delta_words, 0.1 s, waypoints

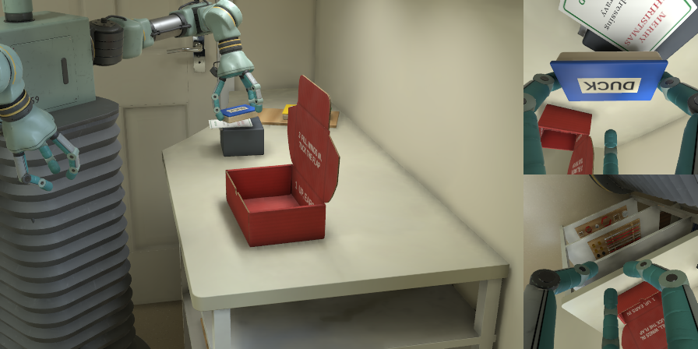R -378 472 1202, 26 91 34, 55 -42 72, 35, tips 0 -26 146, 22 13 146, -22 12 146. L -45 506 1746, 22 94 -26, 36 17 92, 106, tips 0 63 147, 55 -33 147, -48 -28 147. Base. Camera 641, 0 37 93, 100 0 0

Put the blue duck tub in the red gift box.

R right 0 ccw 1t500500500i500500500m500500500 L left 24 down 1 near 104 cw 11 close 13t500496501i497505500m497498500 B500500500
